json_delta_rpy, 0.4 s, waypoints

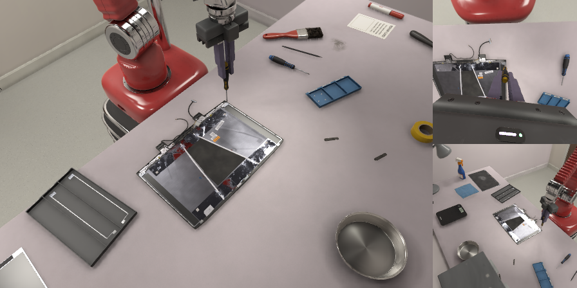R 346 70 142, 3 -1 -100, 20 98 0, 17. Camera 797 -412 720, -43 39 -82, 74 67 -6

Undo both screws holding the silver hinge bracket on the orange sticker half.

{"arm": {"position": {"x": 0.1, "y": -1.6, "z": -0.1}, "rotation": {"roll": -0.1, "pitch": 0.0, "yaw": -42.4}, "grip": 0.06}}
